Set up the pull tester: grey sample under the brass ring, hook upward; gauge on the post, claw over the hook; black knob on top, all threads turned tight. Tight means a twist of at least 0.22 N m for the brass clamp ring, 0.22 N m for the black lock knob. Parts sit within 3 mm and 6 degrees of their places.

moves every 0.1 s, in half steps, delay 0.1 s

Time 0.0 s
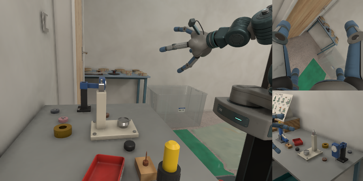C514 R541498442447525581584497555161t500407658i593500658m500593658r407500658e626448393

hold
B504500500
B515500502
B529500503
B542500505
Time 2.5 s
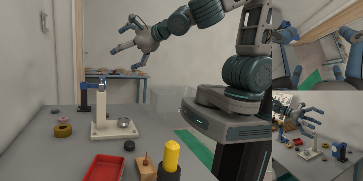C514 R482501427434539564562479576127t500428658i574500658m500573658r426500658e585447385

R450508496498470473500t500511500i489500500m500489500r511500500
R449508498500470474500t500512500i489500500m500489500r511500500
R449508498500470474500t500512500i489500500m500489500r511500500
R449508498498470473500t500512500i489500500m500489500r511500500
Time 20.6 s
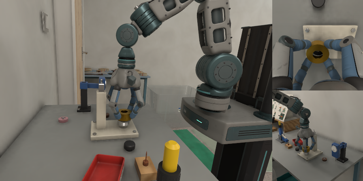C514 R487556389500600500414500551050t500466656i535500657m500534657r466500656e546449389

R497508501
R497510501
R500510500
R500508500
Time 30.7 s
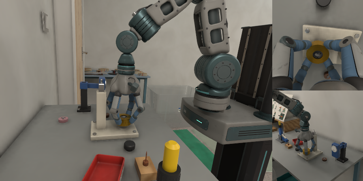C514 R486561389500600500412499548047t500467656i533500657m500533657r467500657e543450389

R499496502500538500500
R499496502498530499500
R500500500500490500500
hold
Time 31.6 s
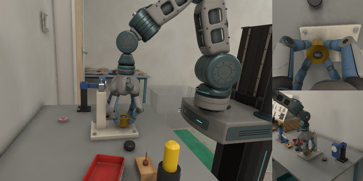C514 R486561389499600500417499555048t500467656i533500657m500534657r467500657e543450389

R500496500t500498500i502500500m500502500r498500500
R501492503t500497500i504500500m500504500r496500500
R501472503t500493500i508500500m500508500r492500500
R503450508499502502500t500492501i508500500m500508500r492500500
R517446533494510508500t500493501i506500500
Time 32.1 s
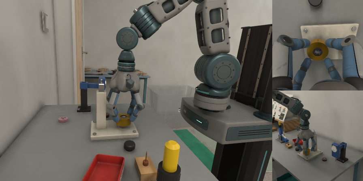C514 R486557389499600500416499555060t500461656i540500657m500540657r460500657e544449389

R528452562489518515500t500497501i502500500m500502500
R536456580486522518500r499500500
R537458587485524520500
R531460587485526520500
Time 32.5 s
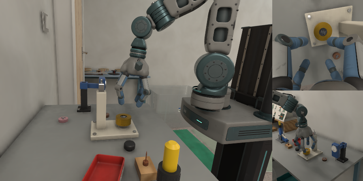C514 R492546403487599493425495566069t500456658i544500657m500543657r456500657e559447391

R521460585485528520500e509502473
R506462578485528520500e482498486
R493464573484526522500e465498505
R472466571484526522500
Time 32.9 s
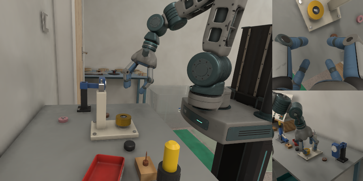C514 R495538420469594486440492580069t500456658i544500657m500543657r456500657e563448386

R456468564484528522500
R440470555484528522500
R426472551484526522500
R419472548484526522500
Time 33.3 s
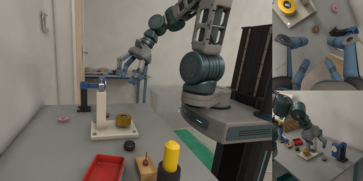C514 R481530434450585483461495592069t500456658i544500657m500543657r456500657e552447396

R421474543486526522500
R436488529490520518500
R454502517493512512500
R474504506
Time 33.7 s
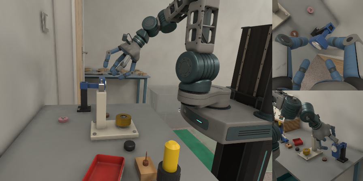C514 R467527440439577484475500597069t500456658i544500657m500543657r456500657e547447404

R490502502
hold
hold
Rt500498501i504500501m500503501r496500501
Rt500486503i521500503m500515504r479500503
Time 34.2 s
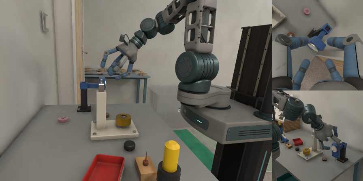C514 R466527441438577484475500597069t500456658i544500657m500543657r456500657e546447405

Rt500471504i554500497m500532504r453500500
Rt500462500i570500484m500542500r437500489
Rt500467497i553500483m500536497r448500484
Rt500479496i528500485m500522496r468500484
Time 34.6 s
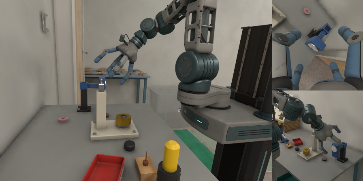C514 R466527441438577484475499597125t500428662i590500658m500571662r415500659e546447405

Ri513500490r484500489
Ri509500492r491500493
hold
R493510497t500511500m500489500r494500495
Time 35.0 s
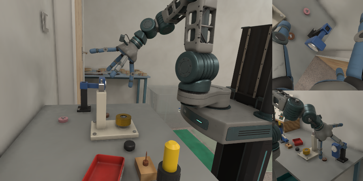C514 R466527441438577484475499597161t500407658i621500641m500593658r382500643e546447405

R477528493
R467540491t500510499m500490499
R466540492t500510499m500491499
R473534493t500511499m500490499
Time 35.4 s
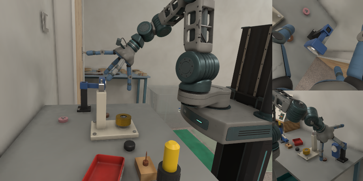C514 R462532439438577484475500597145t500418658i624500638m500582658r377500638e544448408

R476530494t500512500m500489500
R484520496t500512500m500489500
R493508497t500513500m500488500
Rt500512500m500488500
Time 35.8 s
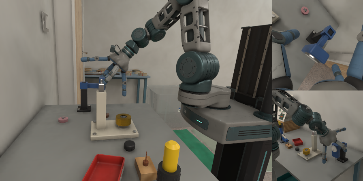C514 R457538438438577484475500597118t500433657i624500638m500570658r376500638e540449412

Rt500512500m500488500
Rt500512500m500488500
Rt500512500m500488500
Rt500512500m500488500
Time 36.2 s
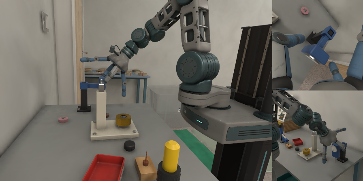C514 R457539438438577484475499597089t500448657i624500638m500556658r376500638e540449412

Rt500512500m500488500
Rt500512500m500488500
Rt500512500m500487500
Rt500512500m500487500
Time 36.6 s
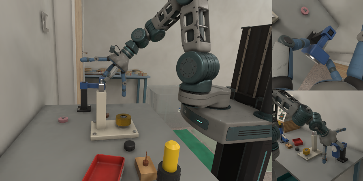C514 R457539438438577484475499597056t500466657i624500638m500540658r376500638e540449412

Rt500501500m500487500
Rt500506497i499500501m500491496
Rt500518491i496500504m500474487r502500502
Rt500530484i494500506m500461476r504500504
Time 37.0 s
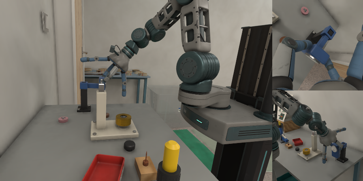C514 R457539438438577484475499597045t500468658i624500638m500533658r376500638e540449412

Rt500532483i493500506m500457473r506500505
Rt500531483i493500505m500456472r507500505
Ri493500505r507500505
Ri493500505r507500505
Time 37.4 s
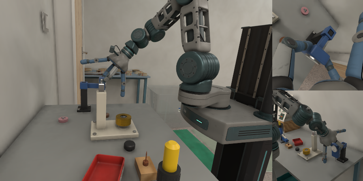C514 R456539438438577484475499597043t500471657i617500644m500532657r382500643e540449412

Ri493500505r506500504
R501498503i493500505r506500504
R503494503i493500504r506500504
R504490502i494500504r505500503
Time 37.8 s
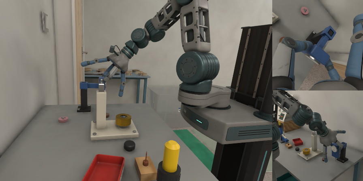C514 R456539438438577484475499597043t500471656i608500650m500532657r389500648e540449412

R504486502r505500503
R504486502i496500502r505500503
R504486502i499500500
R504484502i501500499r504500503
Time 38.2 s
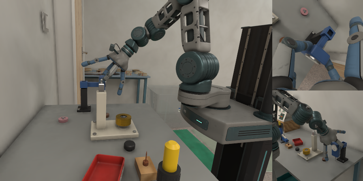C514 R456537438438577484475499597043t500471656i602500654m500532657r396500652e541449411

R504484502i499500500r504500503
R504484502i497500501r505500503
R506484502
R506484502t500530484i496500502
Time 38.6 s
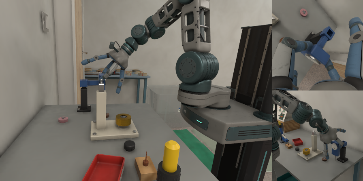C514 R456535438438577484475499597043t500471656i601500654m500532657r400500655e541449410

R506482502
R506482502
R506482502
R503488499
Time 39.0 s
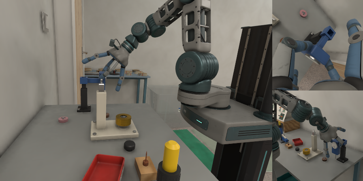C514 R457532438438577485475499597043t500471656i597500656m500532657r402500656e542448409

hold
R500496500
hold
hold
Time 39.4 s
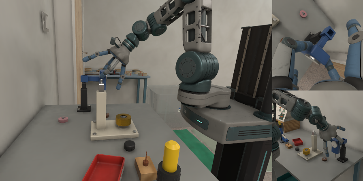C514 R457530438438577485475499597043t500471656i597500656m500532657r402500656e543448408

R507482488
R515466474
R530464450
R543470429502502501500
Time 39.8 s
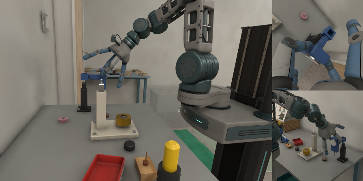C514 R459526435438577485475499597043t500471656i597500656m500532657r402500656e548447402

R548472418
R550474417
R549474419501498498500
R548474416
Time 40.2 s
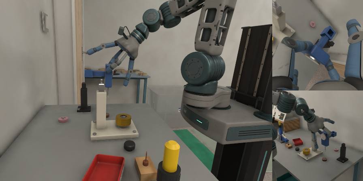C514 R469520417437576486476498597043t500471656i597500656m500532657r402500656e563448385

R548474416501500498500
R550474417e589514453
R549474419e591516464
R545476424e586518476
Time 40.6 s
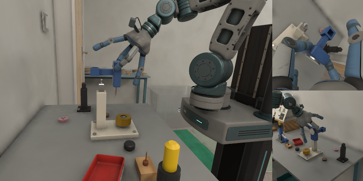C514 R479516402438577486476498597043t500471656i597500656m500532657r402500656e577451376

R533492442e570510495
R520508463e546500509
R511508485e523496507
Re508496501
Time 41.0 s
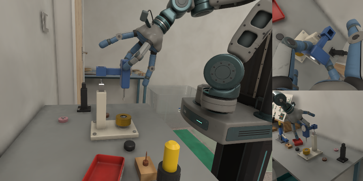C514 R486514389438577486476498597043t500471656i597500656m500532657r402500656e591453374

hold
hold
R499510497t500530485m500456471
R501518498
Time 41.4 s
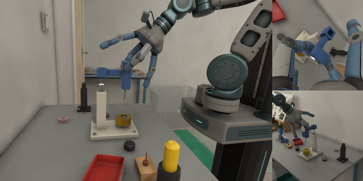C514 R487514389438577486476498597043t500471656i597500656m500532657r402500656e592452374

R500520500
R499518502e495490511
R500516500499500497500
R502516501
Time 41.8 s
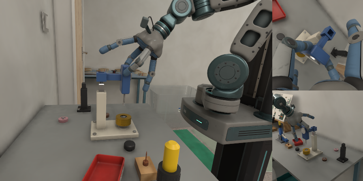C514 R486519389438577486476498597043t500471656i597500656m500532657r402500656e592451376

R500514500500500500500
R500510500e500494506
R502504501e501494507
hold
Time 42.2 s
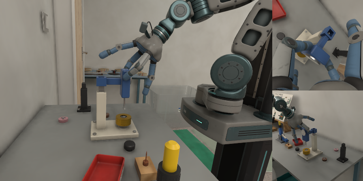C514 R487522389439578486476499597043t500471656i597500656m500533657r402500656e591450377

hold
hold
R500506500
R500514500
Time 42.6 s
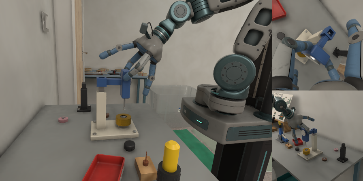C514 R487522389439578486476499597043t500471656i597500656m500532657r402500656e591450378

R500518500e494494508
R500516500e495492511
R502512501e496494509
R500510500e497496507
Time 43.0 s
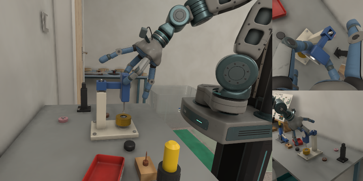C514 R487526389439578486476499597043t500471656i597500656m500533657r402500656e590449379

hold
hold
hold
R500500500t500525488m500459475
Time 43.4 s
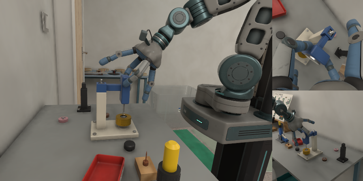C514 R487527389439578486476499597043t500471656i597500656m500532657r402500656e589448380

Rt500515495m500473487r501500500
Rt500493504i499500500m500498502r502500501
Rt500466507i497500501m500536506r503500501
Rt500447503i497500501m500559501r503500501
